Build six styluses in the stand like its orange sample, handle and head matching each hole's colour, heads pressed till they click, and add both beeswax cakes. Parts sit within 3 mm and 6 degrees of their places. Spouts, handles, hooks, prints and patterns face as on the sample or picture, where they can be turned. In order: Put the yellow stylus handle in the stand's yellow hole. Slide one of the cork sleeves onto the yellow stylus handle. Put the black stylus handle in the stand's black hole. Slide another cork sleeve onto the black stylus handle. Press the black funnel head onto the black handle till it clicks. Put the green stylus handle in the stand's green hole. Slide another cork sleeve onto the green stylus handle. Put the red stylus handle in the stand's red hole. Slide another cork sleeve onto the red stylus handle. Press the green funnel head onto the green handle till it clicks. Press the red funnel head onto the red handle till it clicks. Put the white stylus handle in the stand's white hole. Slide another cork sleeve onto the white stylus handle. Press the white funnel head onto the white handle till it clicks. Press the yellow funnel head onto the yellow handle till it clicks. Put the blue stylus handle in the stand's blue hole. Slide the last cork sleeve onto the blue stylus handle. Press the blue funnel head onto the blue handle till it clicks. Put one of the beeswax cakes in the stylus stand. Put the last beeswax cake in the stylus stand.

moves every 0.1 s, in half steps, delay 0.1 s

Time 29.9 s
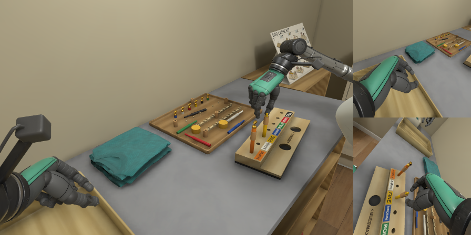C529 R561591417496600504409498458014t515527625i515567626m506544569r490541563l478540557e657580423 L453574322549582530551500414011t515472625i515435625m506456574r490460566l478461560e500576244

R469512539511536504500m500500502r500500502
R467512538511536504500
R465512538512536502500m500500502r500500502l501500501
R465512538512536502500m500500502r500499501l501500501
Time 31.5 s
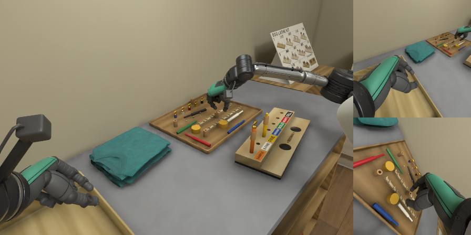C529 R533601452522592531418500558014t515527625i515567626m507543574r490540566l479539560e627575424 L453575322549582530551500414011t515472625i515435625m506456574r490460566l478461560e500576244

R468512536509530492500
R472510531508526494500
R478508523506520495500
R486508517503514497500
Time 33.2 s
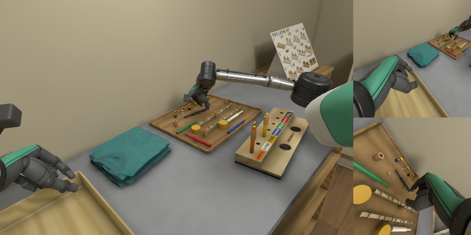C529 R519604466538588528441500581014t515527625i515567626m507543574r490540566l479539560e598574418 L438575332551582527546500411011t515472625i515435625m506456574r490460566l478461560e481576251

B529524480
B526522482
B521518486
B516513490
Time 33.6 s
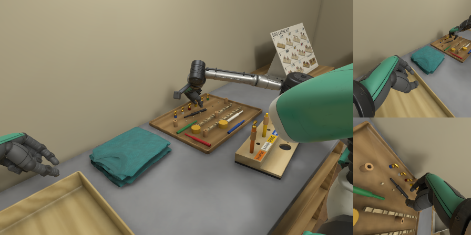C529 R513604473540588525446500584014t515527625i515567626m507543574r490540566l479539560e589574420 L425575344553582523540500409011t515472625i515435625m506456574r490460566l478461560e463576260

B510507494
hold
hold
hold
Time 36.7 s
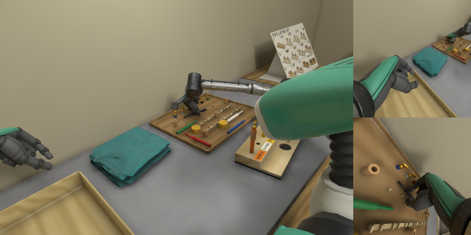C529 R512616476540588525448500585014t515526625i515566625m507543574r490540566l479539560e588580422 L420574348553582523539500408011t515472625i515435625m506456574r490460566l478461560e456576264

Ri501494500
Rt500506500i501493500
Rt500505500i501492500
Rt500505500i501491499
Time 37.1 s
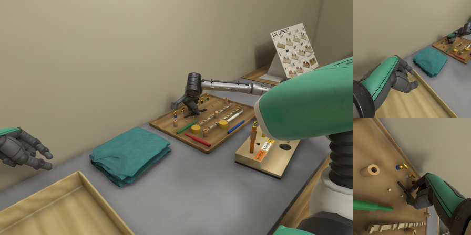C529 R511616476540588525448499585005t515534625i515564627m507543574r490540566l479539560e588580422 L420574348553582523539500408011t515472625i515435625m506456574r490460566l478461560e456576264

Rt500505500i501489499
Rt500505500i501489499
Rt500503499i501492498
Rt501508497i502489496m500500498r500500498l500500498
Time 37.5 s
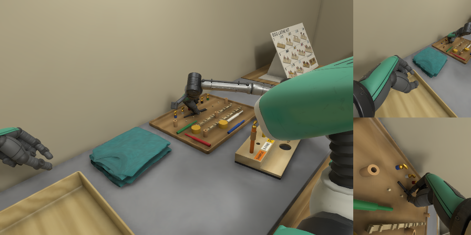C529 R511616476540588525448499585000t515537625i515559627m507543574r490540566l479539560e588580422 L420574348553582523539500408011t515472625i515435625m506456574r490460566l478461560e456576264

Rt501510496i502488495m500500497r500500497l501500497
Rt501511496i502486495m500500497
R502498498i502486496m500500497r500500497l501501497
R502486498t501510497m500500497r500500497
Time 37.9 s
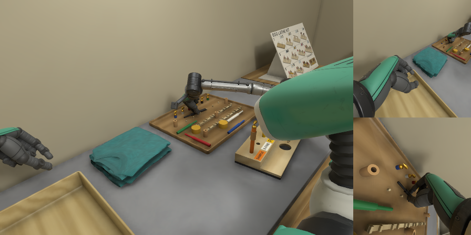C529 R512616476540588525448499585000t515538624i516559626m507543571r490540563l479539557e588580422 L420574348553582523539500408011t515472625i515435625m506456574r490460566l478461560e456576264

R511474498497500506500m500500497l500500498
R523464496494500511500t501508498i502490497m500500497r500500497l500500498
R542466493489500517500t501507498i501493498m500500497r500501498e561488512
R559472487484500524500m500501499l500501499
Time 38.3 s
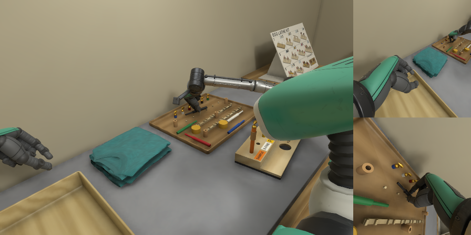C529 R514611475536590523448499585000t515536625i516557627m507543568r490540560l479540554e591579423 L420575348553582523539500408011t515472625i515435625m506456574r490460566l478461560e456576264

R572474483481500527500t501508498r500501500
R578476482481500529500t501509498i501492498l500500501
R578474482479500531500t501510497i501491497
R578476482479500531500t501511497i502490497m500500499r500501499l501500500
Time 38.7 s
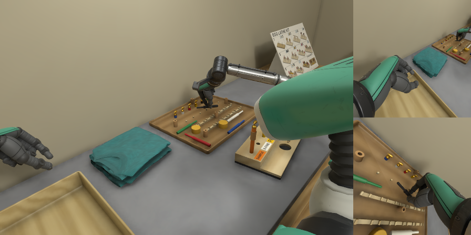C529 R527606472518598512447499585000t515536625i516558627m507544567r490541559l478541554e612579425 L420574348553582523539500408011t515472625i515435625m506456574r490460566l478461560e456576264

R578476484479500531500i502488496l500501499
R579476484479500531500t501512496m500500498r500501498l500501498
R580476482479500531500m500500497r499501498
R578476482479498531500t501511496l500500498
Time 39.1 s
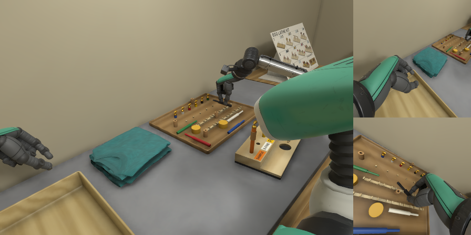C529 R543601467495600497447499585000t515537625i516557627m507544566r490542558l478541553e634582421 L420574348553582523539500408011t515472625i515435625m506456574r490460566l478461560e456576264

R578478482479498531500r500501498
R578478484479500531500
R578478484479500531500
R578478482479500531500
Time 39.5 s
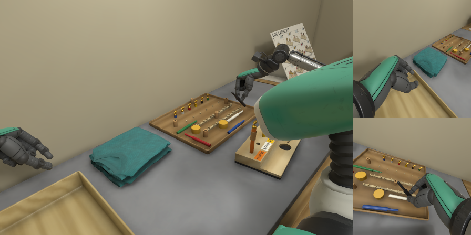C529 R561596462469593481447500585000t515537625i516557627m507544563r490543556l478541551e657584407 L420574348553582523539500408011t515472625i515435625m506456574r490460566l478461560e456576264

R578478482479500531500
R578478484479500531500e552508442
R578480484479500531500e543514444
R578480484479500531500
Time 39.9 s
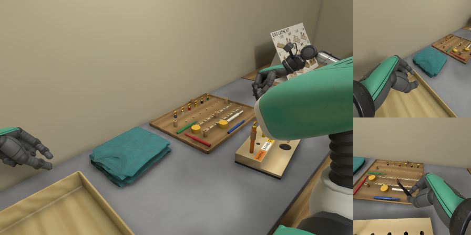C529 R575591458451582470447500585000t515537625i516557627m507544563r490543556l478541551e667584397 L420574348553582523539500408011t515472625i515435625m506456574r490460566l478461560e456576264

R578482482481498531500
R576486482481498531500t502510497i502490497
R567500484481500529500t502511497i502489497
R551522488482500523500
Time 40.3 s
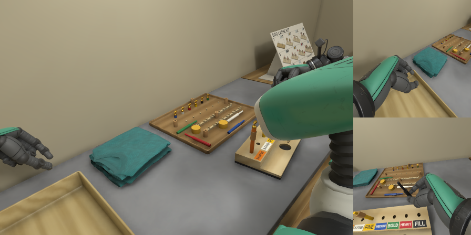C529 R591587454434563459447499585000t515537625i516557627m507544563r490543556l478541551e675587385 L420574348553582523539500408011t515472625i515435625m506456574r490460566l478461560e456576264

R532536493487498518500t501511497i501490497 L500500500
R514538498492498511500t501508498i501492498m500500501r500499501l501500501
R504528499t501507498i501493498m500500503r500499503l501499502
Rl501499503
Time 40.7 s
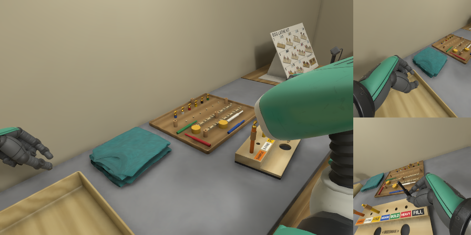C529 R598593452426548453446500584000t516537625i516557627m507544563r490543556l478541551e677590379 L420574348553582523539500408011t515472625i515435625m506456574r490460566l478461560e456576264

R500502500500500500500t500508498m500500503r500499503
hold
hold
hold
